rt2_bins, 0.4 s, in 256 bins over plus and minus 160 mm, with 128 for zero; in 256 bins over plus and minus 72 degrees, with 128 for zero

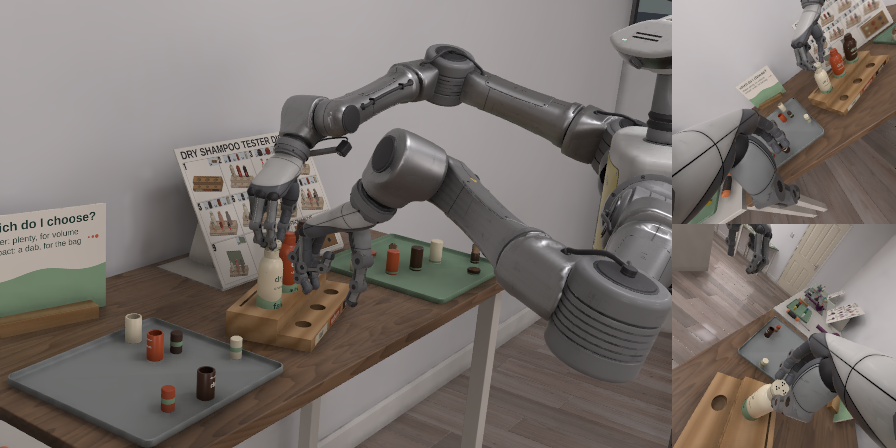R 678 67 1018, 0 2 -100, 25 97 2, 21, tips 15 32 134, 26 69 135, 7 70 135, -11 46 60. L 497 352 1052, 0 0 -100, -94 34 -1, 57, tips 13 -14 134, 26 -87 135, 7 -87 135, -11 -43 71. Base. Camera 213 1503 1497, 23 -93 -28, -96 -26 7

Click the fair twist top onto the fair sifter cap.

0 129 128 127 128 128 131 240 127 128 127 128 128 128 128 128 128 128 128 128 128 128 128 128 128 128 115 128 128 128 128 128 128 128 128 128 128 128 128 128 128 128
